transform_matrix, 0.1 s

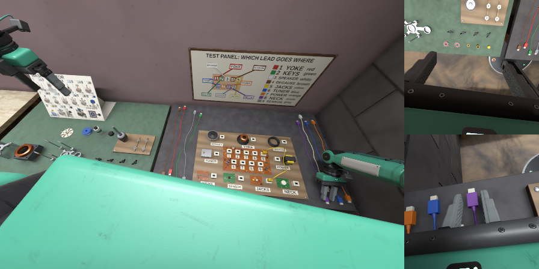R 338 -586 20, -78 -9 -62, -12 99 0, 30. L 377 581 467, 0 0 -100, 0 -100 0, 110. Base. Camera 122 14 763, 52 11 -85, 20 -98 0
right matrix: -0.615 -0.117 -0.780 0.338 -0.070 0.993 -0.093 -0.586 0.786 -0.002 -0.619 0.020; gripper: 0.030
left matrix: 1.000 0.000 -0.002 0.377 0.000 -1.000 -0.001 0.581 -0.002 0.001 -1.000 0.467; gripper: 0.110
base: 0.000 0.000 0.000

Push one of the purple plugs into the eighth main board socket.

right matrix: -0.616 -0.117 -0.779 0.337 -0.070 0.993 -0.094 -0.586 0.784 -0.003 -0.620 0.015
